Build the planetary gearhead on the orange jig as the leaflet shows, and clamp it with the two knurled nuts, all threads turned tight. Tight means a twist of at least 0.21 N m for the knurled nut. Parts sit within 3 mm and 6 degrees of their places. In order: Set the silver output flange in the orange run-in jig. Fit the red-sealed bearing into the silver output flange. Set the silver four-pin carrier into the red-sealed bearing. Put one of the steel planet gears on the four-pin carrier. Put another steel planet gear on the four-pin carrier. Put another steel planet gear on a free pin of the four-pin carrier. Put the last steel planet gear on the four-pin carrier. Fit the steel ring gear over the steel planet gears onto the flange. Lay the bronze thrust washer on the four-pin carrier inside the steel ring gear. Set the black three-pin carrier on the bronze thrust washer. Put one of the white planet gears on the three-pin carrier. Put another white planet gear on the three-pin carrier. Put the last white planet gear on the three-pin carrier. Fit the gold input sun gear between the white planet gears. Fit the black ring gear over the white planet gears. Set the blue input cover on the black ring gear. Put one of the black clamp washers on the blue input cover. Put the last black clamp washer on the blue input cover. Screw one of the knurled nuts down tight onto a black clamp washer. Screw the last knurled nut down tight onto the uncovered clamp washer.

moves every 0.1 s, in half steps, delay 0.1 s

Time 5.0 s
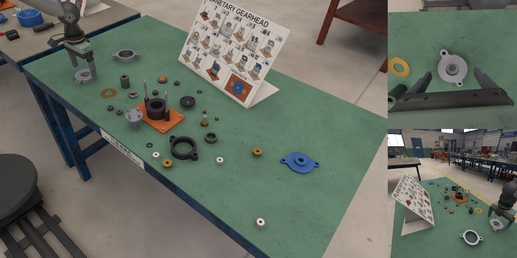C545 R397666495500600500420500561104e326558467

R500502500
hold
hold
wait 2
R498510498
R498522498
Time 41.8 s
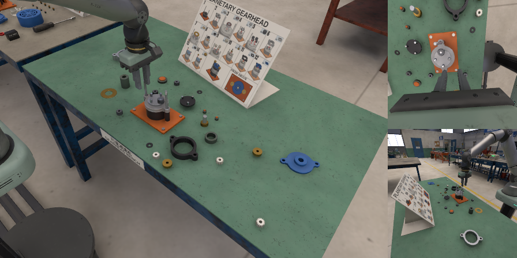C545 R462639437500600500434500425025e400540382

R459512507
R444526509
R430546509
R434566507
R449582505
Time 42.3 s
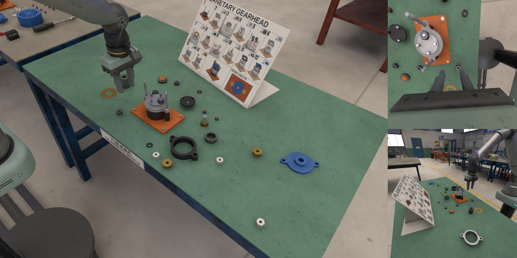C545 R446647439501600500434500425036e396538385

R469580504
R486566502
R496546501
R498528500
R500514500
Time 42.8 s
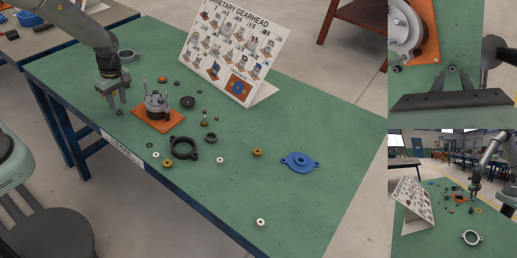C545 R440665440500600500434500425036e403542388

R500506500
hold
R500502500
hold
hold
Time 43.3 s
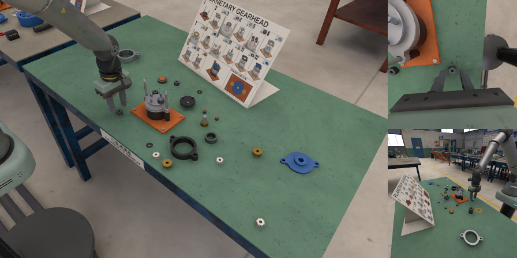C545 R440666440500600500434500425036e404542388

hold
R502510500
R502520498
R500524498
R498522500
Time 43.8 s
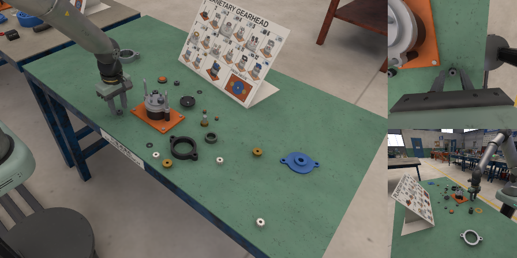C545 R441670439500600500434500425036e406544389

R500514500
hold
R500500500
R500500502500500500471
hold
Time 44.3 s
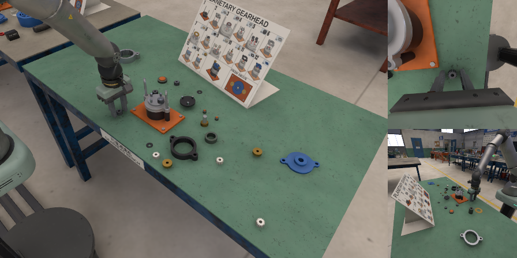C545 R441672440500600500434500425035e408545390

hold
hold
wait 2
R502484498
R506464499
R521440497
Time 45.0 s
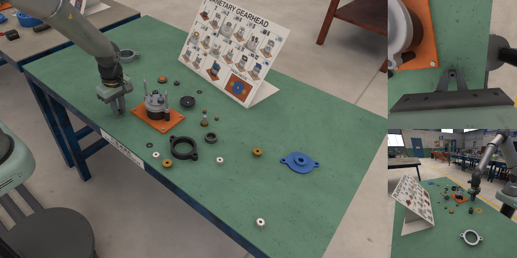C545 R441669439500600500434500425018e405543389

R539424493e476484471
R558420490e488492470
R575424486
R583432485
R583444485
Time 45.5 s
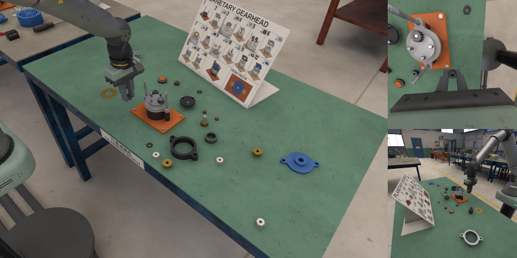C545 R456649437500600500434500425018e403542382

R572472488
R556502489
R533518494
R512522500
R502516500
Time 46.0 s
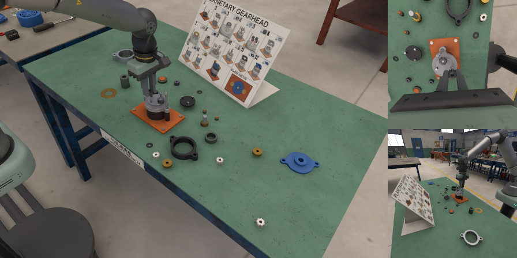C545 R470645434500600500434500425018e409546381

R500508500
hold
hold
R500500500
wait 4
R500506500
R500512500
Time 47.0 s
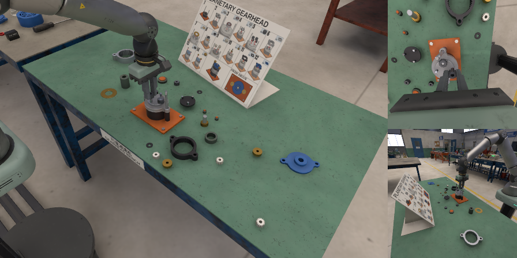C545 R471648434500600500434500425018e410547381

R500514500
R500514500
R500514500
R500512500
R500512500
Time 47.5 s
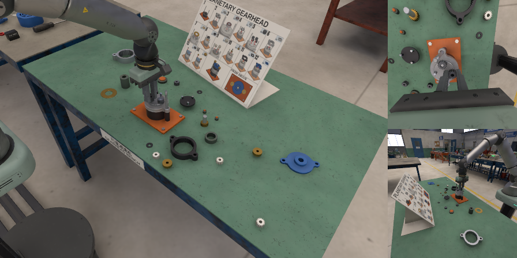C545 R471652434500600500434500425018e412548382

R500512500
R500508500
hold
hold
R500502500500500500510
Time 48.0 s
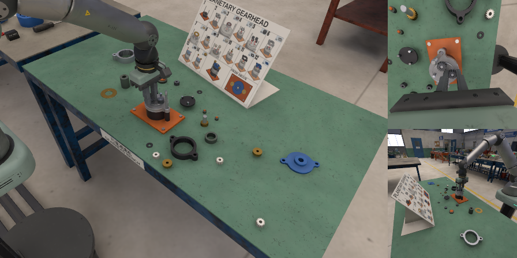C545 R471653434500600500434500425018e413549382

R500502500500500500507
hold
hold
hold
hold
R500486500
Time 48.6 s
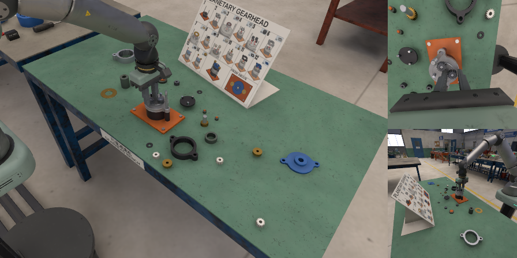C545 R471654434500600500434500425025e413549382

R500468500
R499444506
R500426514500502500500
R499422534500508500500
R499432554500516502500
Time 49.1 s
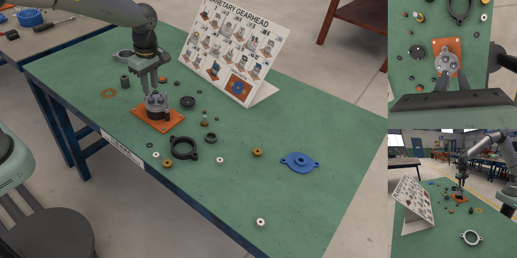C545 R470638438500600500432501426025e407544383

R499460566500518502500
R497484566500518500511
R497500550500512500500
R499506536500508500500
R500518542500512500500e521518521
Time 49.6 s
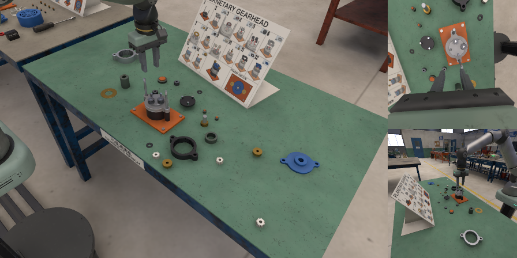C545 R470632452500600500423500436036e409546390

R498532558500516500500
R498556560500520500500
R497578554500520498500
R499590540500516498500
R499592524500510500500
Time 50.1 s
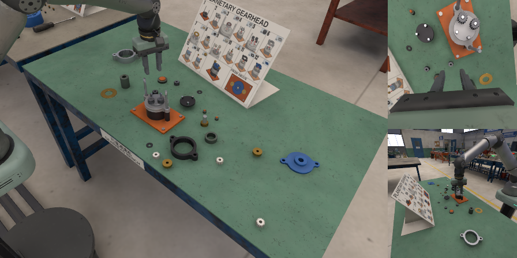C545 R470650467500600499413500450036e418555402

R500582512
R501564506
R500542502
R498524500
R500512500
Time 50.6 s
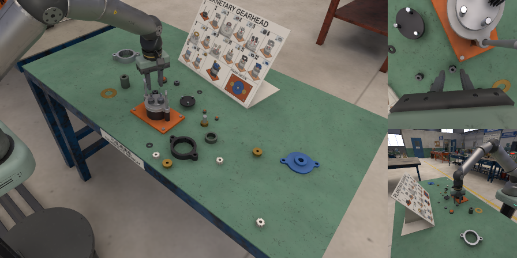C545 R470665469500600500412500452036e423562406

R500506500
hold
R500500500
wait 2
R500512500500500500490
R500522500
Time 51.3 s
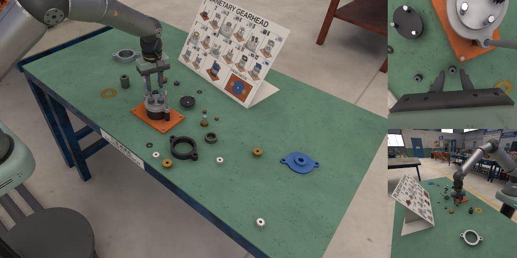C545 R470666469500600500412500452036e423562406

R500526500
R500522500
R500514500
hold
hold
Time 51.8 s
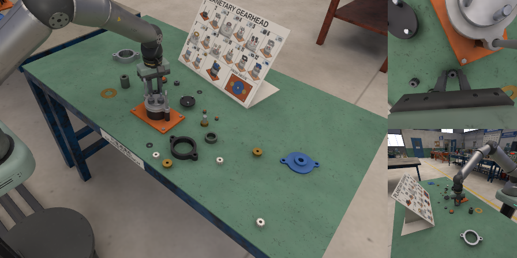C545 R470672469500600500412500452026e425564407

R500500500500500500481
hold
hold
hold
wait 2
R500484500
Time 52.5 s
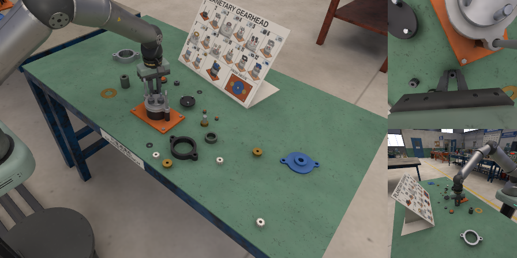C545 R470672469500600500412500452018e425564407

R501466496
R507444481500492500500
R513426463500482500500e484468453
R518422444500476500500
R522428428500470500500
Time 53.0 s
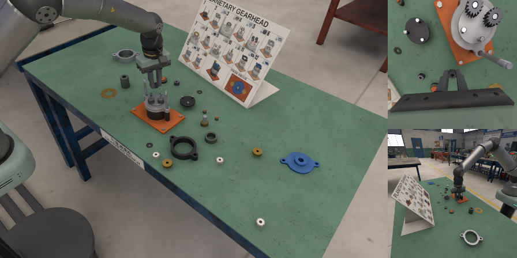C545 R472658463500600500417500444018e422559402

R524434425500468500500
R524444427500472502500
R520468440500480502500
R514494455500488500500
R507512477
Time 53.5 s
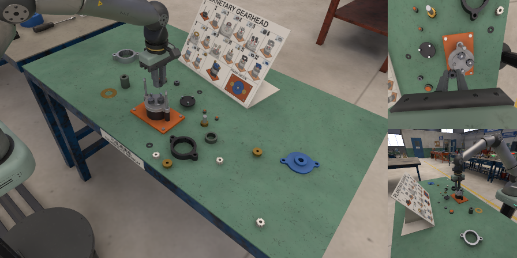C545 R478645444500600500434500425018e417552386

R503518492
R500516498
R500508500
hold
hold
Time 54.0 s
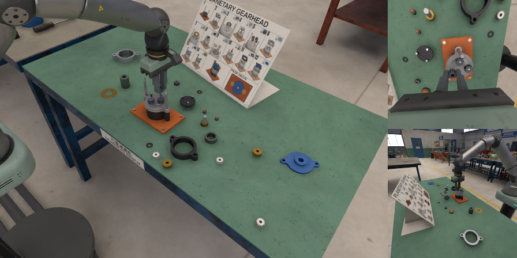C545 R478648442500600500434500425018e418553386

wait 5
R500506500
R500512500
R500514500
R500514500
R500514500
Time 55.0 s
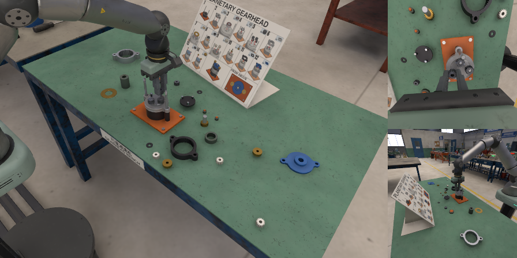C545 R478651442500600500434500425018e419554386

R500512500
R500512500
R500512500
hold
hold
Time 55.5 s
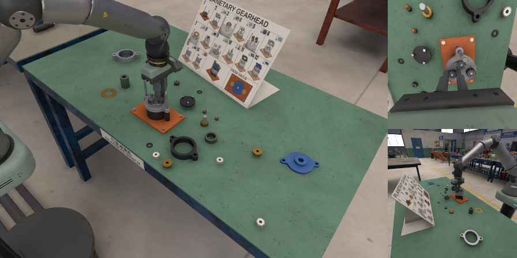C545 R478653442500600500434500425018e420555386

hold
R500502500500500500510
R500502500500500500507
hold
hold
hold
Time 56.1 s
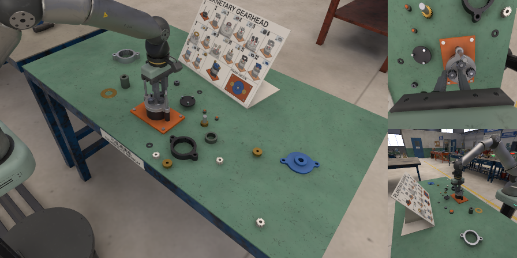C545 R478654442500600500434500425025e420555386

hold
R500484500
R502468502
R506458519
R511460540
R517484567
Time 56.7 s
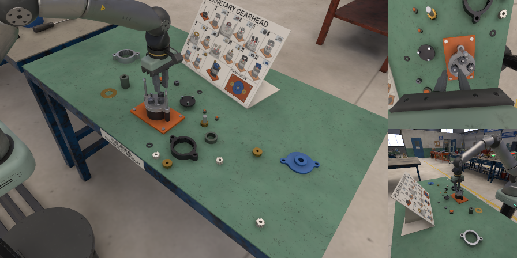C545 R479645447500600500434500425025e419554388

R525514588500500500511
R527534600
R527538600
R527542597
R526548592
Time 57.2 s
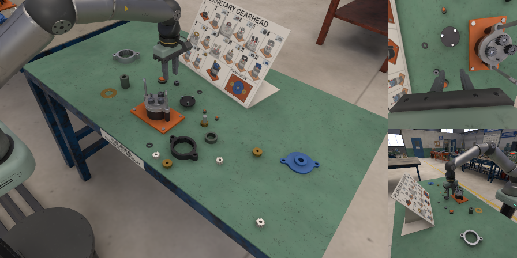C545 R486653473500600500434500425036e429570408

R520552575e524574562
R513552552
R508542527
R503528510
R502516500
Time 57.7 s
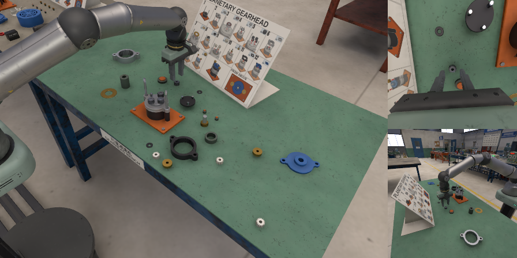C545 R490665485500600500434500425036e433584419

R500508498
R500504500
hold
hold
hold
R500510498
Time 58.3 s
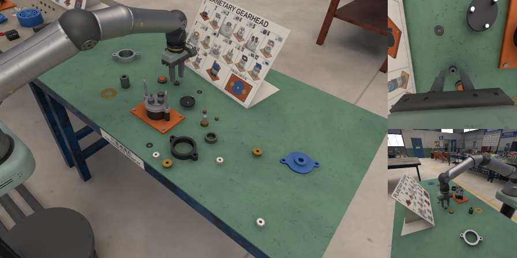C545 R490666485500600500434500425036e433584419

R500520498
R500526498
R500524500
R500514500
hold
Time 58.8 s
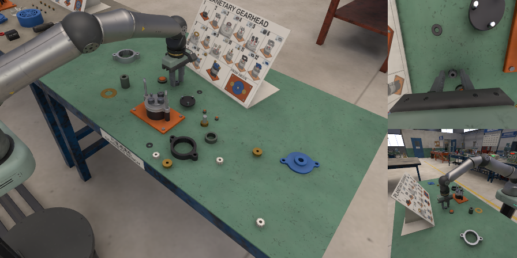C545 R490672485500600500434500425036e434586419

R500500500
R500500500500500500471
hold
hold
hold
hold
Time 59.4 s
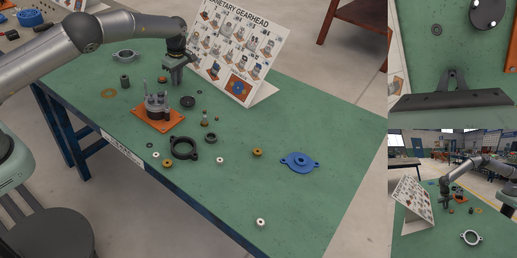C545 R490672485500600500434500425018e434586419

hold
R498488498
R495472491
R486452470
R478438451
R472430438
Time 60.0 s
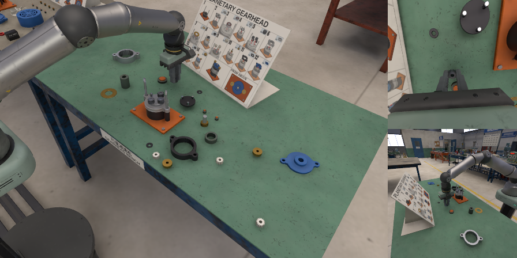C545 R488664480501600500434500425018e433580416

R469432433
R469430429
R469430427
R467430429e458438438
R467432429
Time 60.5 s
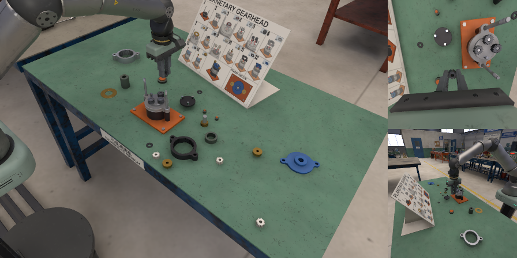C545 R478643460501600500434501425018e420556395

R469440429
R469456433
R475492444
R481530459
R491552477
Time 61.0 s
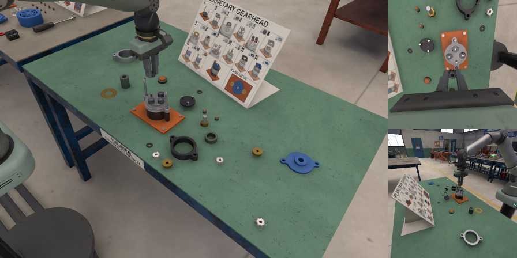C545 R471637443500600500434500425018e410546385

R496556487
R499544496
R498528500
R500514500
R500506500
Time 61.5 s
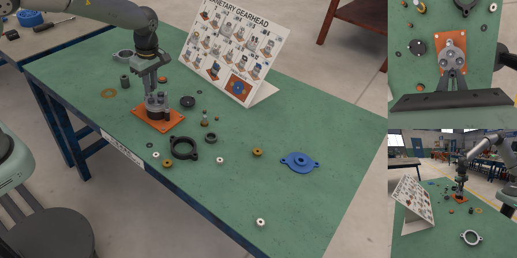C545 R470647442500600500434500425018e413548385

R500502500
hold
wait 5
R500506500
R500512500
R500514500
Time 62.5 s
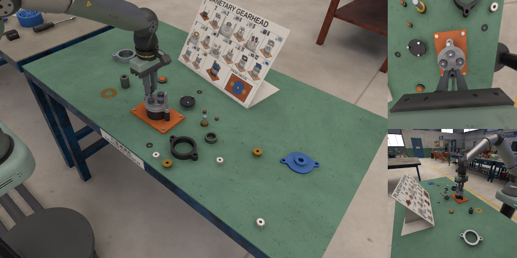C545 R470648442500600500434500425018e413549385

R500512500
R500512500
R500514500
R500514500
R500512500
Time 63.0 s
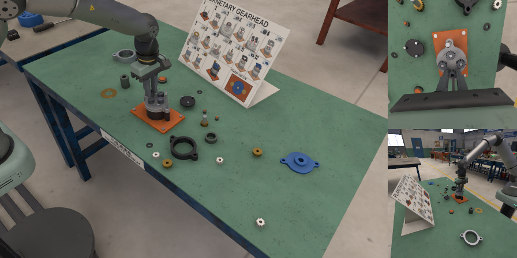C545 R470652442500600500434500425018e415550385

hold
R500502500
hold
hold
R500502500500500500510
R500502500500500500507
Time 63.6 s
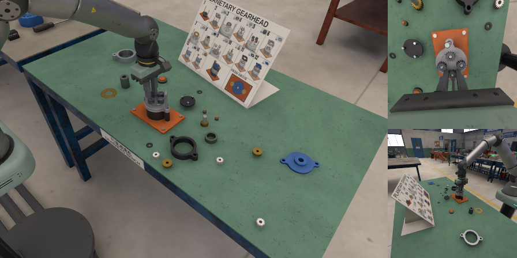C545 R470653442500600500434500425019e415550385

hold
hold
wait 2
R500484500
R500464500
R498436502
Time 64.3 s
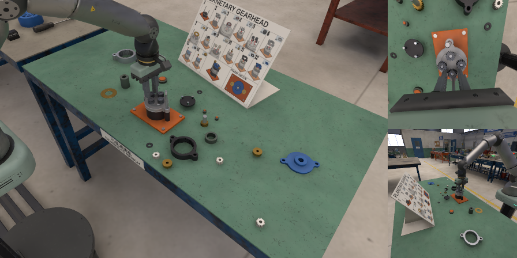C545 R470650442500600500434500425025e413549385

R497416508
R491404521500494500500e472480498
R485408536500488502500
R476436557500482502500
R468470576500478500500
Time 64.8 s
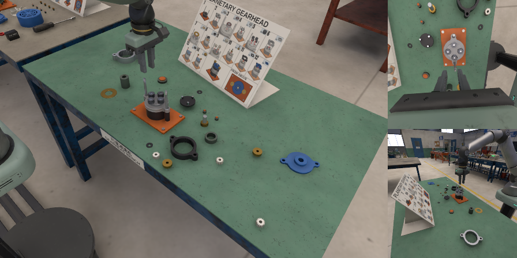C545 R467627450500600500440500420025e407544387

R462500590500474500500
R459518595500472500540
R459528597500474500540
R459528597500474500540
R459528595500474500540
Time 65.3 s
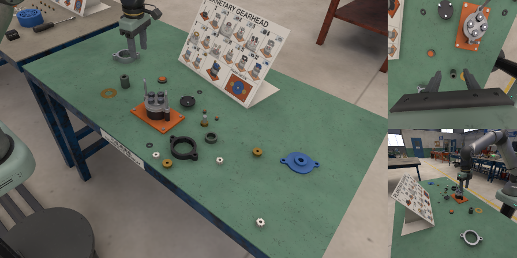C545 R456631476500600500462500407065e412550400

R461528596500474500539
R459526597502472500500
R459526597502474500500
R459528595500474500500e513546570
R459530595500474498500e508550574
